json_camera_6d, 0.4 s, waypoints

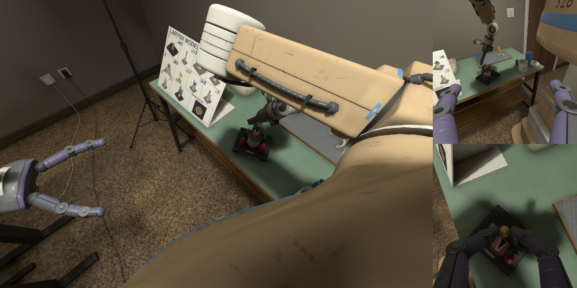R 159 -87 678, -15 10 98, 95 -25 17, 11, tips 0 -15 145, 0 13 146. L -235 59 347, 92 -9 39, 29 83 -48, 126, tips 0 75 146, 0 -74 147. Base. Camera 666, 0 -54 -84
{"right": {"position": [0.159, -0.087, 0.678], "rotation": [-0.261, -0.964, 0.059, 0.954, -0.248, 0.167], "gripper": 0.011, "thumb": [0.000, -0.015, 0.145], "index": [0.000, 0.013, 0.146]}, "left": {"position": [-0.235, 0.059, 0.347], "rotation": [0.279, -0.550, -0.788, 0.288, 0.830, -0.477], "gripper": 0.126, "thumb": [0.000, 0.075, 0.146], "index": [0.000, -0.074, 0.147]}, "base": [0.000, 0.000, 0.000]}

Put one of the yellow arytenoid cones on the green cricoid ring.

{"right": {"position": [0.161, -0.087, 0.679], "rotation": [-0.260, -0.964, 0.059, 0.955, -0.247, 0.167], "gripper": 0.000, "thumb": [0.000, -0.003, 0.141], "index": [0.000, -0.004, 0.138]}, "left": {"position": [-0.235, 0.059, 0.347], "rotation": [0.279, -0.549, -0.788, 0.288, 0.830, -0.477], "gripper": 0.126, "thumb": [0.000, 0.075, 0.146], "index": [0.000, -0.074, 0.147]}, "base": [0.000, 0.000, 0.000]}
